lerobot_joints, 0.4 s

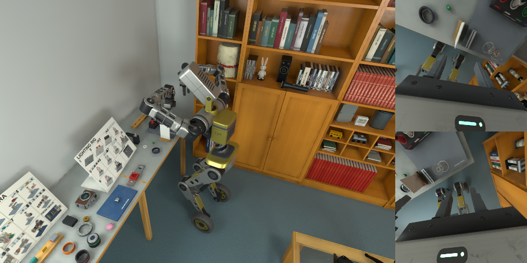R joints 123 57 -95 113 -64 103 65, 361 -230 311, 0 1 -100, -11 -99 -1, 42. L joints 119 17 -101 104 -64 81 -77, 361 5 242, 1 -1 -100, 33 -94 1, 66. Torso joints 323. Base. Camera -493 1176 1227, 37 -69 -62, -87 -49 3
{"right_j1.pos": 122.9, "right_j2.pos": 56.5, "right_j3.pos": -94.5, "right_j4.pos": 113.2, "right_j5.pos": -63.7, "right_j6.pos": 103.5, "right_j7.pos": 65.2, "right_grip.pos": 38, "left_j1.pos": 118.8, "left_j2.pos": 16.6, "left_j3.pos": -100.9, "left_j4.pos": 104.5, "left_j5.pos": -64.4, "left_j6.pos": 81.2, "left_j7.pos": -77.4, "left_grip.pos": 60, "t1.pos": 322.9, "forward.pos": 0.0, "left.pos": 0.0, "turn_left.pos": 0.0}

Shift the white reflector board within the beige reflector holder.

{"right_j1.pos": 122.9, "right_j2.pos": 56.6, "right_j3.pos": -94.5, "right_j4.pos": 113.2, "right_j5.pos": -63.7, "right_j6.pos": 103.5, "right_j7.pos": 65.2, "right_grip.pos": 38, "left_j1.pos": 118.8, "left_j2.pos": 16.5, "left_j3.pos": -100.9, "left_j4.pos": 104.5, "left_j5.pos": -64.4, "left_j6.pos": 81.3, "left_j7.pos": -77.3, "left_grip.pos": 60, "t1.pos": 322.9, "forward.pos": 10.9, "left.pos": 1.0, "turn_left.pos": 8.9}
